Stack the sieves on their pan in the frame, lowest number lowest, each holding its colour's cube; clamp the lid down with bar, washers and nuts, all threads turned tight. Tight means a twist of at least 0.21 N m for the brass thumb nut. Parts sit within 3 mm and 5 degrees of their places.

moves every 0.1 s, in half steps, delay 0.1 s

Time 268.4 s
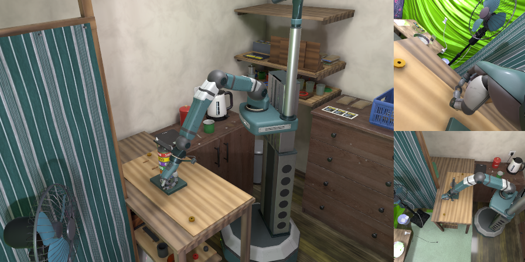C528 R455751580499600499424499435007t518530607i518561608m506545562e519636640

R508404543502506499500
R506406544502506499500
R506406547502506499500
R505408553502506499500
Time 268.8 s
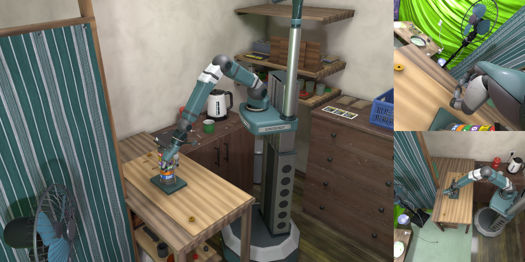C528 R457731589500600500422499438007t518530607i518561608m506545562e526619648

R504410558500508500500
R503416561500508500500
R503434561502510499500
R501454558502510499500
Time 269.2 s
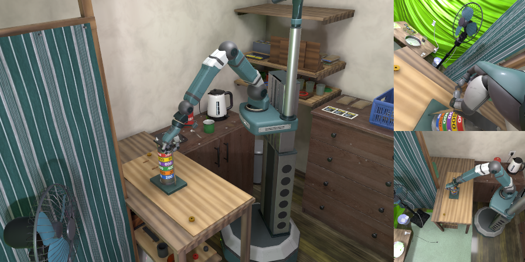C528 R458715599499600499419499442007t518530607i518561608m506545562e535606659

R499482544
R497502531502504499500
hold
hold
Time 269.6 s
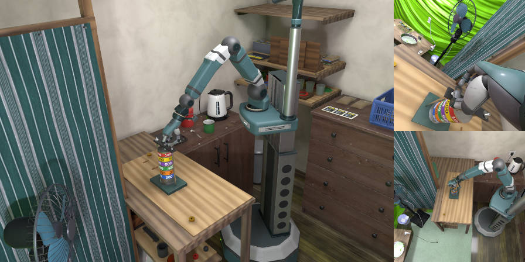C528 R458710609500600500416500446007t518530607i518561608m506545562e538601665

hold
hold
R500504500
R500508500
R500510500
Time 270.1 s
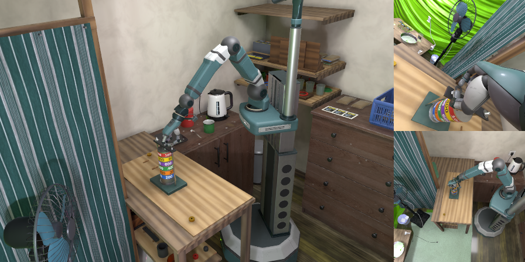C528 R458710609500600500416500446007t518530607i518561608m506545562e538601665

R501508502
R501508502
R500506500
R500506500
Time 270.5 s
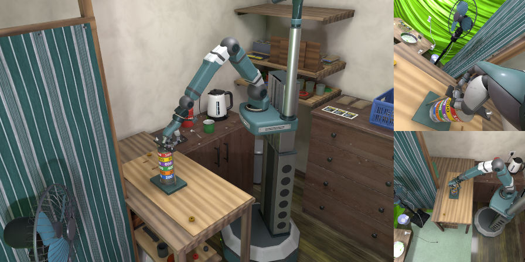C528 R458712609500600500416500446007t518530607i518561608m506545562e537602664

R500506500
R500508500
R500510500
R500510500
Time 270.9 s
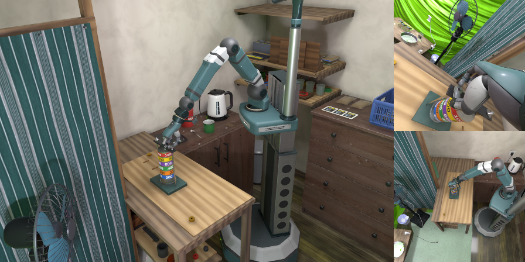C528 R458713609500600500416500446007t518531607i518561608m506545562e536602664

R500510500
R500510500
R500510500
R500508500
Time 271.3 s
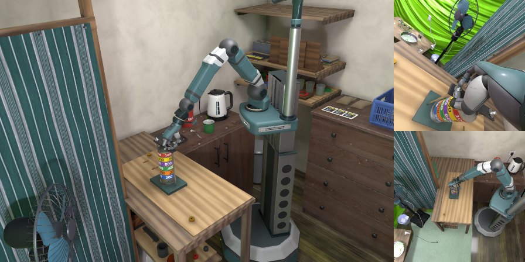C528 R458715609500600500416500446007t518531607i518561608m506545562e535603663

hold
hold
hold
Rt500503498i501496498
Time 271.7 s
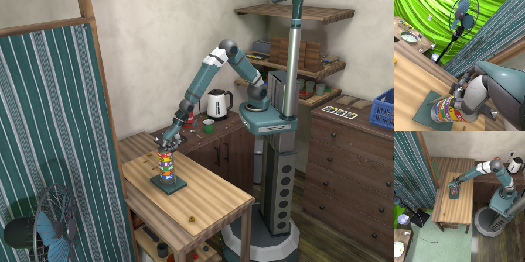C528 R458716609500600500416500446007t518531607i518561608m506545562e535604663

Rt499500500i500499500
Rt500498500i500502500
Rt499495500i499504500
Rt500493500i499509500m500499503
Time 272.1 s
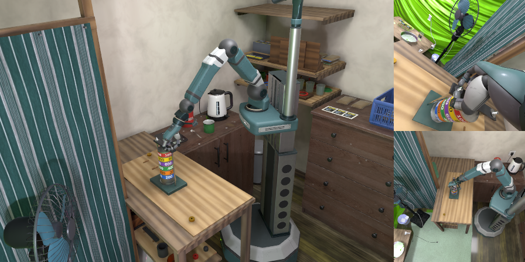C528 R458716609500600500416500446007t517530607i518561608m506545562e535604663

Rt500495500i499507500m500499506
hold
Rm500500506
R500488500m500500506
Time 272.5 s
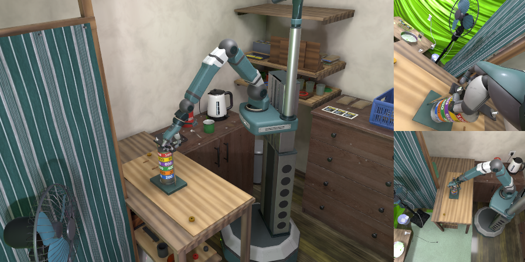C528 R458716609500600500416500446018t517524607i517570608m506543567e535604663

R500466500m500500505
R507458485498498501500
R517472461500492500500
R525502437500488500500m500500501
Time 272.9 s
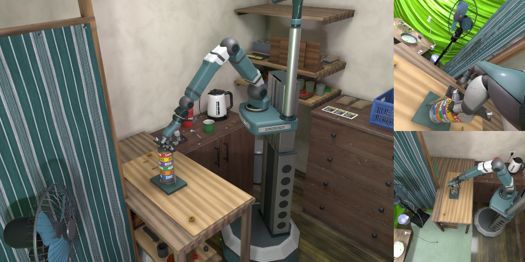C528 R459711608500600500416500446018t517524607i517570608m506543573e538602664

R527536423500486500500
R529556419500484500500
R531564421500484500500
R532564422500486500500
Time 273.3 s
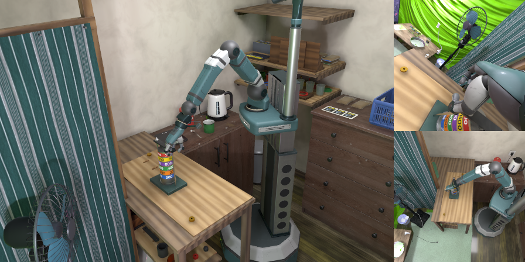C528 R464716594500600500422500437018t517524607i517570608m506543574e536606657

R532566422500486500500
R530568424498486501500
R530568424498488501500
R530568424498488501500
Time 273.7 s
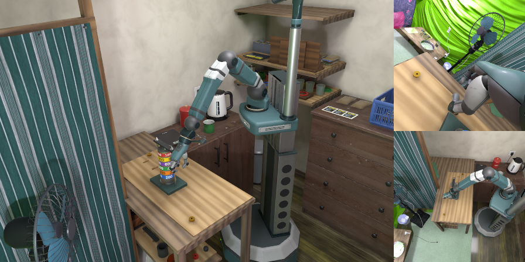C528 R469728580500600501428501430018t517524607i517570608m506543574e532616645

R531566425500488500500
R531568425500488500500
R530570426498488501500
R527568430498490501500
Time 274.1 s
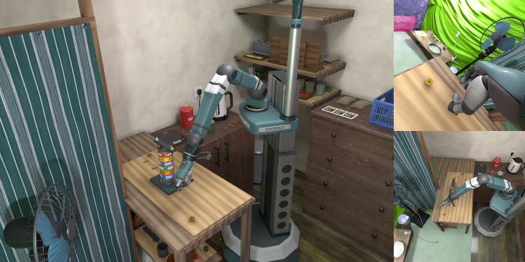C528 R475744562500600501436501423018t517524607i517570608m506543574e531629634

R526564436498490501500
R522558451498492501500
R513546469
R507528485
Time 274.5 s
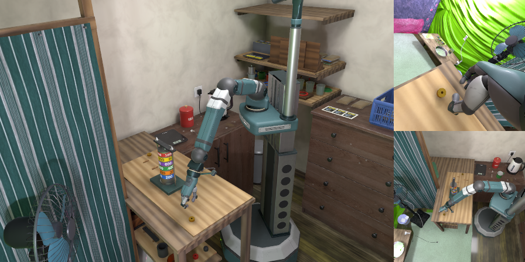C528 R480758549500600500442500419018t517524607i517570608m506543574e531643625

R504512495
R502502499500500500500
hold
hold
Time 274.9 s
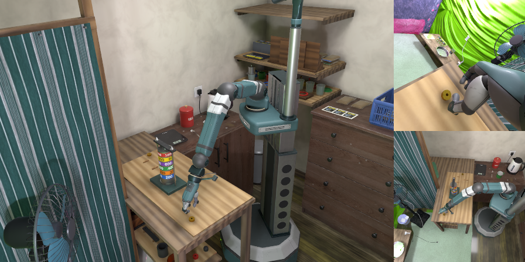C528 R481762547500600500442500419018t517524607i517570608m506543574e531647624

R500500500t500500501i500501502m500500501
Rt500495508i500508510m499501511
Rt502482516i502521517m499511532
Rt499471515i502530513m499539546
Rt498470508i505526505m501559538
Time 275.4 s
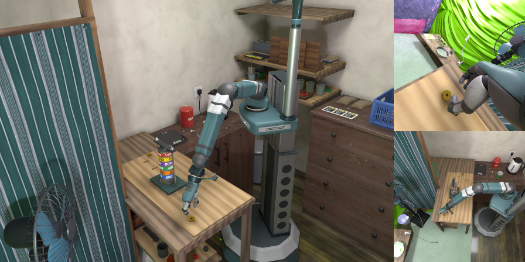C528 R481762547500600500442500419029t518518615i517579619m505544587e531647624

Rt498482501i503514499m501545520
Rt498493499i505505499m501527503
Rt499497499m501512499
hold
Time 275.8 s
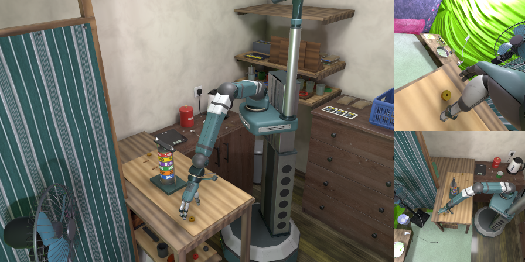C528 R481762547500600500442500419096t516490623i521605624m506599626e531647624

Rm500504500
hold
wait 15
R500504500t500510502i500492502m500494500
R500510500t500517501i500483501m500488500
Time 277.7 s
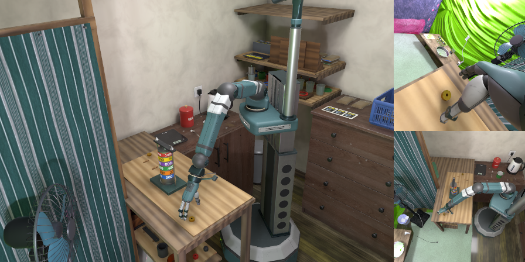C528 R481762547500600500442500419096t515488623i524606624m506606625e531647624

R500516500t500516501i500484501m500488500
R501518502t500512500i500488500m500488500
R501524502t500513500i500488500m500488500
R500528500t500507500i500489500m500488500
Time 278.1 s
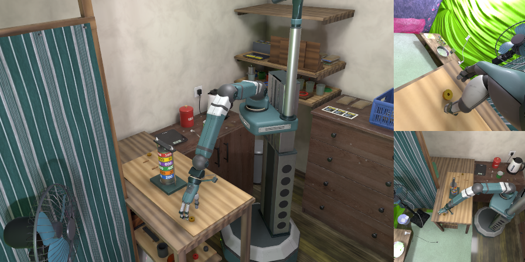C528 R481765547500600500442500419070t515505624i524588625m506593625e530649623

R498534501t500506500i500495500m500488500
R498536501t500504500i500497500m500495500
R500530500m500496500
R500520500t500501500m500499500
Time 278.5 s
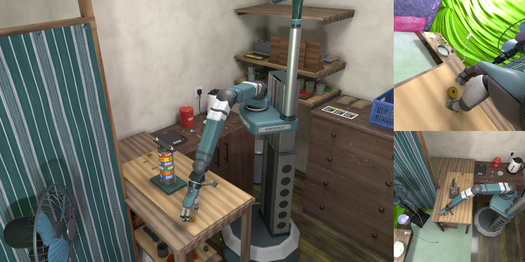C528 R481772547500600500442500419050t515514624i524579625m506579625e529655622

R501510502t500504500i500496500m500496500
Rt500502500i500498500m500499500
R500500500t500507499i500496499m500496499
Rt500499500i500502500m500501500
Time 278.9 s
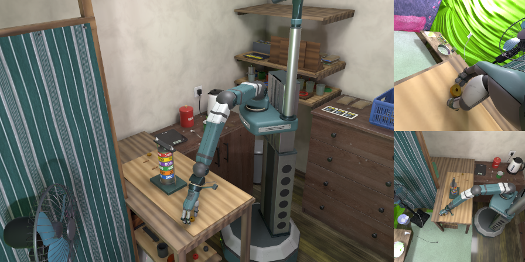C528 R481775547500600500442500419044t515517624i524576625m506577625e529657622

Rt500504500i500495500m500495500
Rt500503500i500496500
Ri500495500
Rt500504500i500495500m500495500
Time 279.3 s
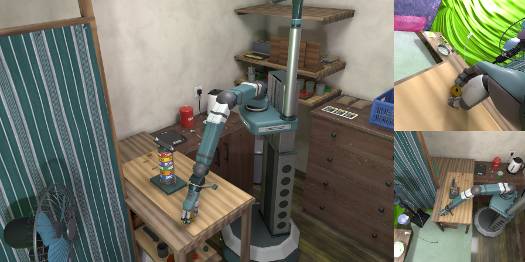C528 R481775547500600500442500419037t515521624i524572625m506573625e529657622

Rt500503500m500495500
Rt500503500i500495500
Rt500504500i500495500m500495500
Ri500495500m500495500
